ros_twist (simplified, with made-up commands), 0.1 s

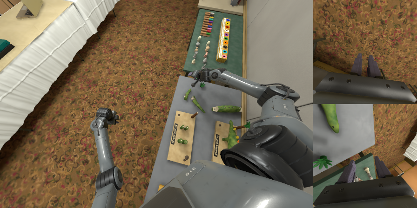R 489 -602 95, 55 -20 -81, 75 55 37, 56. L 531 133 30, 0 0 -100, 87 -50 0, 20. Base. Camera 206 -31 854, 30 -20 -93, -56 -83 0

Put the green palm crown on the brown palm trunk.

right_twist: {linear: {x: -0.137, y: -0.112, z: -0.056}, angular: {x: -0.21, y: 0.56, z: 0.32}}
right_gripper: {position: 0.070}
left_twist: {linear: {x: 0.000, y: 0.000, z: 0.000}, angular: {x: 0.00, y: 0.00, z: 0.00}}
left_gripper: {position: 0.020}
cmd_vel: {linear: {x: 0.000, y: 0.000}, angular: {z: 0.00}}
